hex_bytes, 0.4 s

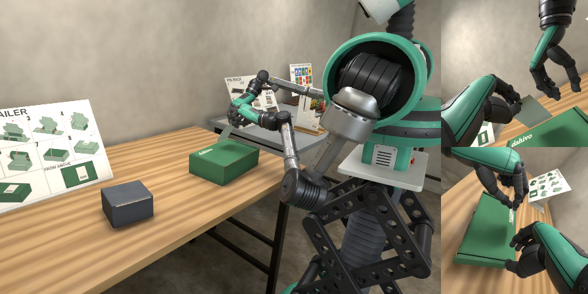R 108 366 1215, -3 100 -2, -81 -3 -58, 25, tips 15 27 125, 21 67 125, 4 66 125, -13 68 122, -28 70 110. L 73 330 1114, -59 67 45, 54 74 -39, 0, tips 16 -44 123, 24 -52 125, 6 -53 124, -10 -43 56, -22 -41 51. Base. Camera 1308, 2 36 93, 100 -6 0

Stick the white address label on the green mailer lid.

800800800800800800BDC8008008008008008008008008008008008008008008007F583D9008017A77B6FFF7F7805812800800800800800800800800800800800800800800800
